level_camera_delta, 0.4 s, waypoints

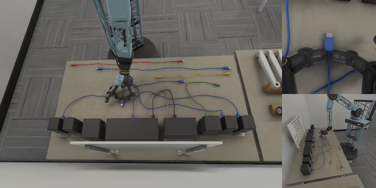R -189 959 359, -17 74 -65, -99 -14 10, 9, tips 0 -17 158, 30 95 176, 0 15 161, -30 103 171. Base. Camera 976, -7 92 38, 100 7 0

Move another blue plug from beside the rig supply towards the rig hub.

R496508499499499494512t500494500i500527484m500507498r500519487 B500500500
